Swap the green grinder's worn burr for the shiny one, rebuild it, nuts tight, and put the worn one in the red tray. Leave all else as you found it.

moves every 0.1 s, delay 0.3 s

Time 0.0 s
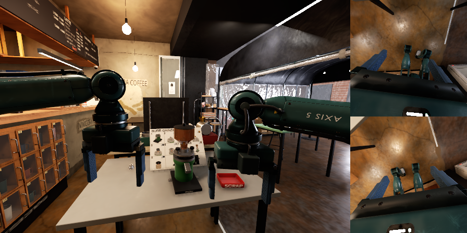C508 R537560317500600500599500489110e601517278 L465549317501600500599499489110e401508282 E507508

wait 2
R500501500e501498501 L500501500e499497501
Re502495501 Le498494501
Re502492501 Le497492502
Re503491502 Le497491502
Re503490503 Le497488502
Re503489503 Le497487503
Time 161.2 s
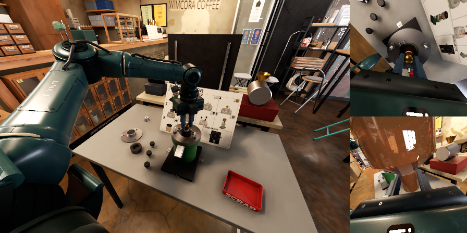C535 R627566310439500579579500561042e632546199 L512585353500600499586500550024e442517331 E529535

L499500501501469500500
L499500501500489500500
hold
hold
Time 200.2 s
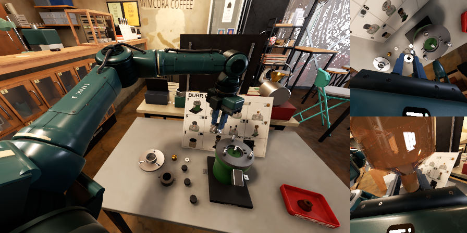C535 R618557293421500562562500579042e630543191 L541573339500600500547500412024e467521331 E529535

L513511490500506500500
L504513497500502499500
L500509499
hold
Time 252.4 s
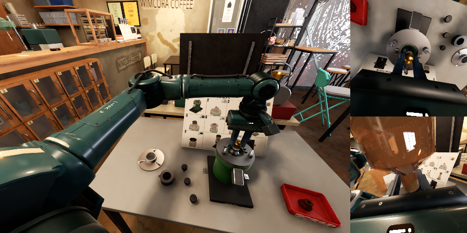C535 R618556293421500562562500579042e630543191 L556585328500600500401500517024e481536331 E529535

hold
L500500500500501500512
hold
hold
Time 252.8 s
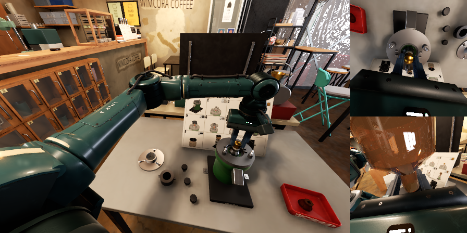C535 R618556293421500562562500579042e630543190 L556585328500600500404500529024e481536331 E529535

hold
hold
hold
L500492500
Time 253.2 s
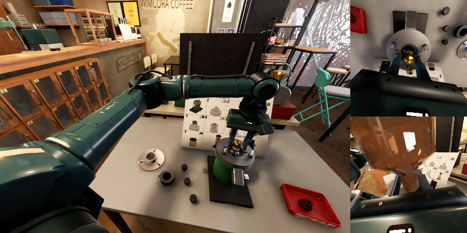C535 R618556293421500562562500579042e630543190 L556585328499600500405499530036e481536331 E529535

L500483500
L499476500500499500500e499484498
L496473499500497500540
L486479499500490500540
L473488498500481500540
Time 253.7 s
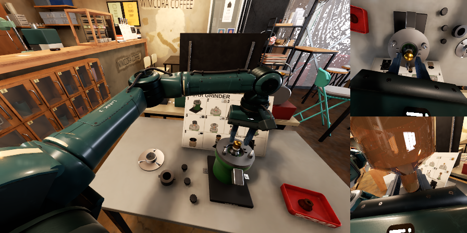C535 R618556293421500562562500579042e630543190 L556580328500600500405500530036e481535330 E529535

L460495497500472500533
L453498495500466500500
L449501495500462500500e450496507
L448504496499461500500e448498504
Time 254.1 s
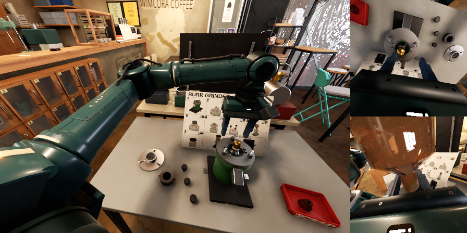C535 R618556293421500562562500579042e630543190 L547573327500600500400500509064e475529332 E529535

L449510495499459500500e450502501
L452517495499458501500e453505498
L456525496499457501500e456509496
L461532496499457500500e460513494
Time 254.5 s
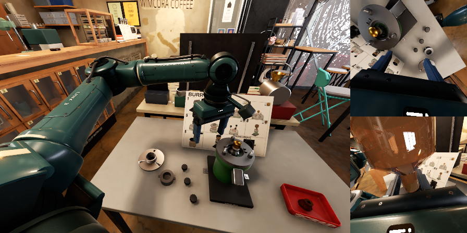C535 R618556293421500562562500579042e630543191 L525574325501600500412501453084e454529335 E529535

L467538496499459500500
L471542497499460501500
L474545497500461501500
L477545497500463500500
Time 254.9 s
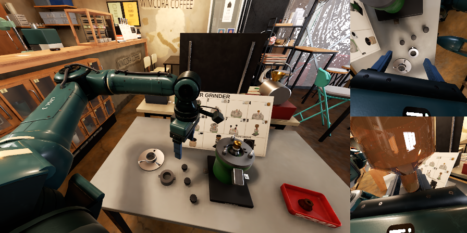C535 R618555293421500562562500579042e631543190 L507586323501600500458500409084e434532333 E529535

L480541498500468499500
L484536498500474500500
L490530498499483500500e494508497
L494524499499491500500e496507498
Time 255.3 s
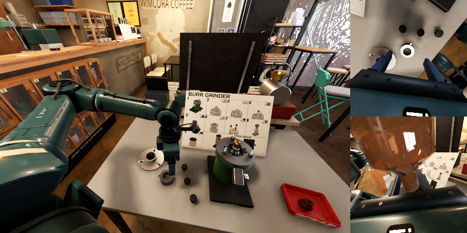C535 R618555293421500562562500579042e630543190 L496605321500600500515500401084e423541330 E529535

L497517500500496500500e499508499
L499514500e500506500
L500508500e503501501
L500503500500500500500e502499501
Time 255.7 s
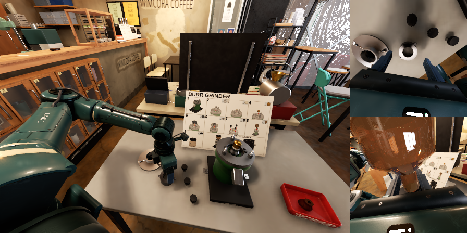C535 R618555293422500562562500578042e630543190 L491618321500600499537499407084e418547328 E529535

Le499500500
hold
hold
hold
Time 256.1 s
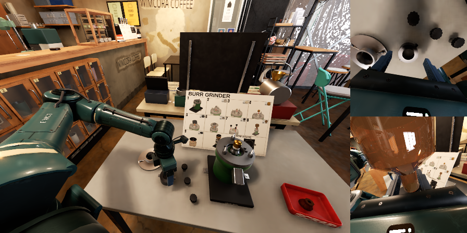C535 R618555293421500562562500579042e630543190 L491620321500600499537499407084e419547328 E529535

hold
hold
L500504500501500500486
L501509501
L500513500
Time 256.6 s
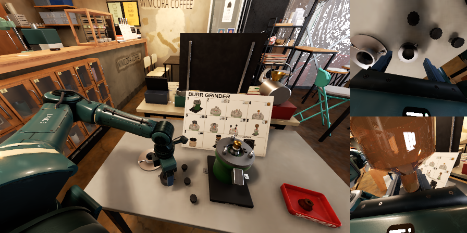C535 R618555293421500562562500579042e630543190 L491621321500600499537499407084e419548328 E529535

L500515500
L500513500
L500509500
L500505500
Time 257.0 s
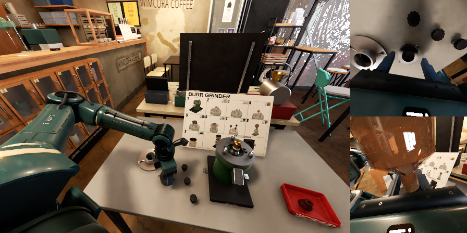C535 R618555293421500562562500579042e630543190 L491625321500600500537500407070e420549328 E529535

hold
hold
L500500500500500500478
hold
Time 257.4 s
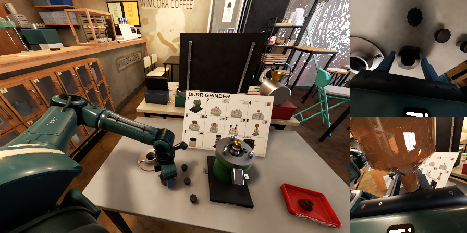C535 R618555293421500562562500579042e630543190 L491629321500600500537500407070e420551329 E529535

L500499500
hold
hold
hold
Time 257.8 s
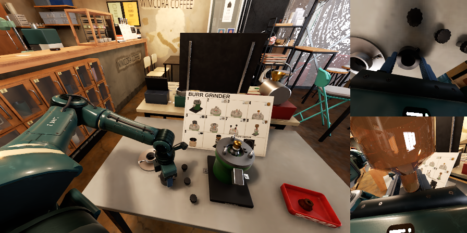C535 R618555293421500562562500579042e630543190 L491629321500600500537500407057e421551329 E529535

hold
hold
hold
L500498500
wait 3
L500491500
L500482500
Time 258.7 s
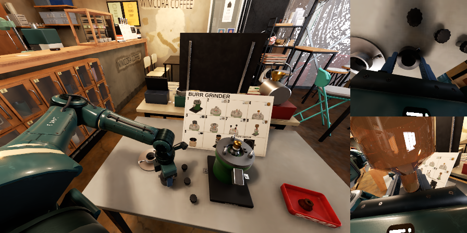C535 R618555293421500562562500579042e630543190 L491629321500600500537500407057e420551329 E529535

L500474501
L500469501
L503467500
L507466500
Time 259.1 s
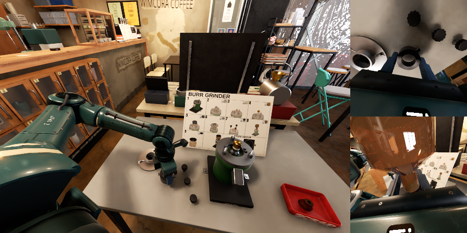C535 R618555293421500562562500579042e630543190 L492624321500600500537500407057e420550328 E529535

L514461502
L520456503500499500500e519478507
L523454502
L525453502501499500500
